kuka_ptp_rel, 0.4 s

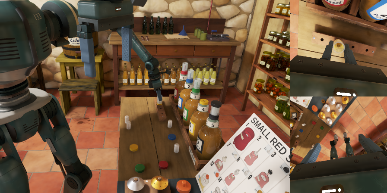R joints 118 13 -97 61 -66 102 -130, 526 -69 508, 0 0 -100, 0 -100 0, 110. L joints 29 89 -74 85 79 -33 42, 320 616 75, 21 16 -96, 60 -80 -1, 31. Torso joints 450. Base. Camera 813 -419 655, -44 77 -45, 86 51 3

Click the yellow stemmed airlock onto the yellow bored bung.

L: PTP_REL {A1 2.29, A2 5.98, A3 3.35, A4 7.27, A5 0.93, A6 -5.81, A7 0.34}
L: GRIP(21.2)
